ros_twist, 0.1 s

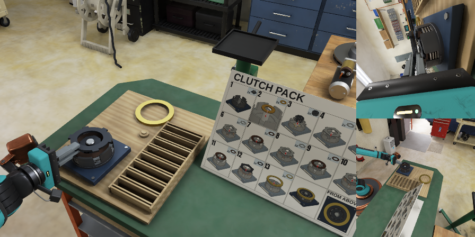R 570 300 998, 99 2 -15, -15 -1 -99, 6. Base. Camera 239 -284 1629, 62 44 -65, 57 -82 -1

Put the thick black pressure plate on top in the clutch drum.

twist: {linear: {x: -0.005, y: -0.002, z: -0.023}, angular: {x: 0.00, y: 0.00, z: 0.00}}
gripper: {position: 0.000}
cmd_vel: {linear: {x: 0.000, y: 0.000}, angular: {z: 0.00}}
